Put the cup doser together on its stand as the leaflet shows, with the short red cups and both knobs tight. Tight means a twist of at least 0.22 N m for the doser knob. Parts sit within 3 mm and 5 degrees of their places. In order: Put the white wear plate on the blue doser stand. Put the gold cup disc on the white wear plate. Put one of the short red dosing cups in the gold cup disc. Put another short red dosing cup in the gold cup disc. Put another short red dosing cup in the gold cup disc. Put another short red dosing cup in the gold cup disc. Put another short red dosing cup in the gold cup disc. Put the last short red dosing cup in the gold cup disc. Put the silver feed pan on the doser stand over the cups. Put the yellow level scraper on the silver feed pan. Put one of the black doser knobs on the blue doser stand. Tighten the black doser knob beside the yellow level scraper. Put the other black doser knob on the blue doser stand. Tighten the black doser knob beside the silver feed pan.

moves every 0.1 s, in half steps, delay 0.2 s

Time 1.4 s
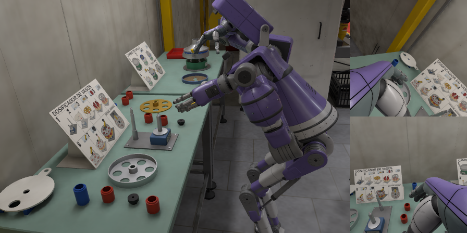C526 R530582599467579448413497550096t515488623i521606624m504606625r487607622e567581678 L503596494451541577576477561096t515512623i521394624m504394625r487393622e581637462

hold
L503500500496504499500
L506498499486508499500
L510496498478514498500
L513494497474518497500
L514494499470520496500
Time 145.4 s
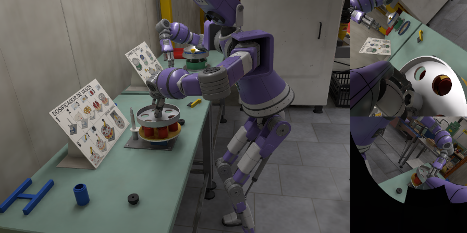C526 R483612662500600500512500401051t515514624i524580626m506580625r490540566e536597710 L468639554474596507487504401024t514474624i523434625m505436625r490457556e524580474

L500514500
hold
hold
Lt504470489m501513494
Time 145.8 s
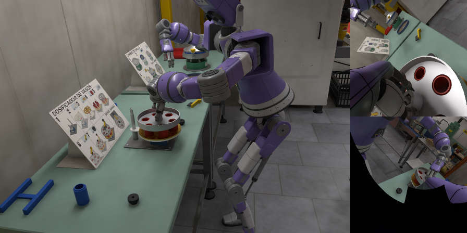C526 R483612662500600500512500401051t515514624i524580626m506580625r490540566e536597710 L468644554474596507487504401024t514474624i523434625m505436625r490457556e524582475

hold
L500502500t503477493i498513496m500510496
Lt500492498i499505499m499504499
L501500498t499500500i500499500m499500500
Lt500501500i500499500m500499500
Lt500501500i500498500m500498500
Lt500502500i500498500m500498500
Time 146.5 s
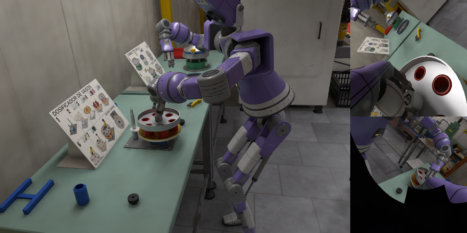C526 R483612662500600500512500401051t515514624i524580626m506580625r490540566e536597710 L468644554474596507487504401026t514475624i524433626m505435626r490457556e524582475

Lt500505500i500495500m500493500r500501502
Lt500509500i500490500m501487499r500501505
Lt501507500i500493500m501489499r500503506
Lt501503500m501495500r500502506
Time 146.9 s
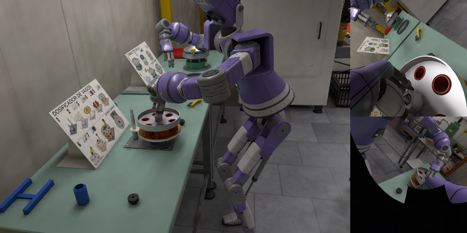C526 R483612662500600500512500401051t515514624i524580626m506580625r490540566e536597710 L468644554474596507487504401035t514479624i524429626m505430626r490458557e524582475

Lr500501505
Lr500500504
Lm500501500
hold
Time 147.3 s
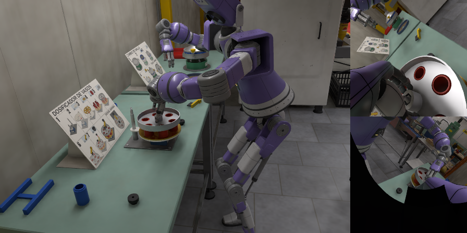C526 R483612662500600500512500401051t515514624i524580626m506580625r490540566e536597710 L468644554474596507487504401046t515484624i524423626m506422626r490460564e524582475

L502498501
hold
L500498500
L498498499
hold
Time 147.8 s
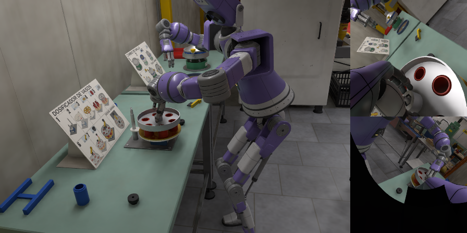C526 R483612662500600500512500401051t515514624i524580626m506580625r490540566e536597710 L468643554474596507487504401046t515484624i524423626m506422626r490460566e524582475

L500498500
hold
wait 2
L500476500
L500450500
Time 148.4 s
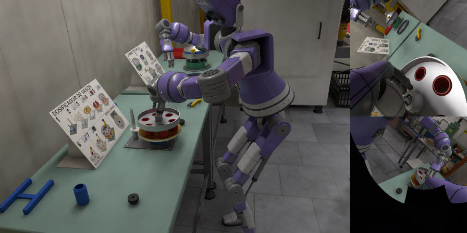C526 R483612662500600500512500401051t515514624i524580626m506580625r490540566e536597710 L468643554474596507487504401046t515484624i524423626m506422626r490460566e524582475

L500430500e503466497
L502424501
L500432500
L500450500
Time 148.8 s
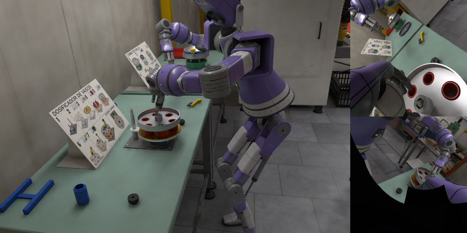C526 R483612662500600500512500401051t515514624i524580626m506580625r490540566e536597710 L468632554473596507487504401046t515484624i524423626m506422626r490460566e524578474

L500474500
hold
hold
hold
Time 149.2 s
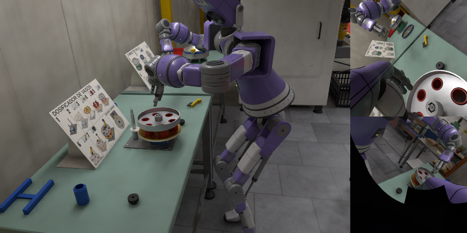C526 R483612662500600500512500401051t515514624i524580626m506580625r490540566e536597710 L468623554474596507487504401046t515484624i524423626m506422626r490460566e525574474

B497498496
B488494487
L502498501 B475489473
B462484460
B451480450
